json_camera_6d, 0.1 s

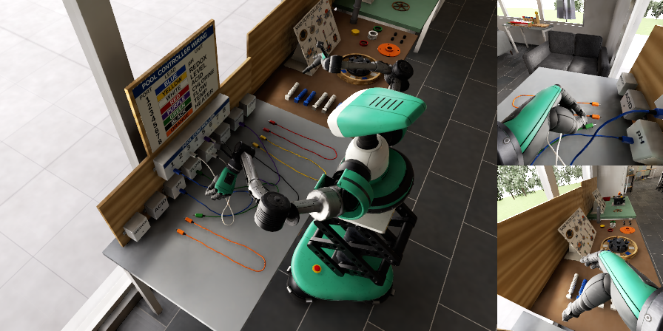R 291 -475 1739, -60 15 79, 52 -68 52, 96, tips 15 -12 123, 21 106 124, 4 106 125, -13 107 122, -28 104 102. L -157 106 1432, -63 43 65, 8 -79 60, 0, tips 15 -41 124, 17 -51 125, 6 -44 73, -10 -40 65, -22 -40 59. Base. Camera 1353, 0 -61 -79
{"right": {"position": [0.291, -0.475, 1.739], "rotation": [-0.607, -0.723, -0.330, 0.521, -0.675, 0.523], "gripper": 0.096, "thumb": [0.015, -0.012, 0.123], "index": [0.021, 0.106, 0.124], "middle": [0.004, 0.106, 0.125], "ring": [-0.013, 0.107, 0.122], "little": [-0.028, 0.104, 0.102]}, "left": {"position": [-0.157, 0.106, 1.432], "rotation": [-0.773, -0.432, -0.464, 0.080, -0.793, 0.604], "gripper": 0.000, "thumb": [0.015, -0.041, 0.124], "index": [0.017, -0.051, 0.125], "middle": [0.006, -0.044, 0.073], "ring": [-0.010, -0.040, 0.065], "little": [-0.022, -0.040, 0.059]}, "base": [0.000, 0.000, 0.000]}

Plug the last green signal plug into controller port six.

{"right": {"position": [0.291, -0.475, 1.739], "rotation": [-0.606, -0.723, -0.330, 0.521, -0.675, 0.522], "gripper": 0.096, "thumb": [0.015, -0.012, 0.123], "index": [0.021, 0.106, 0.124], "middle": [0.004, 0.106, 0.125], "ring": [-0.013, 0.107, 0.122], "little": [-0.028, 0.104, 0.102]}, "left": {"position": [-0.158, 0.136, 1.467], "rotation": [-0.773, -0.431, -0.467, 0.077, -0.793, 0.605], "gripper": 0.000, "thumb": [0.016, -0.048, 0.122], "index": [0.018, -0.043, 0.122], "middle": [0.006, -0.044, 0.070], "ring": [-0.010, -0.040, 0.062], "little": [-0.021, -0.040, 0.056]}, "base": [0.000, 0.000, 0.000]}
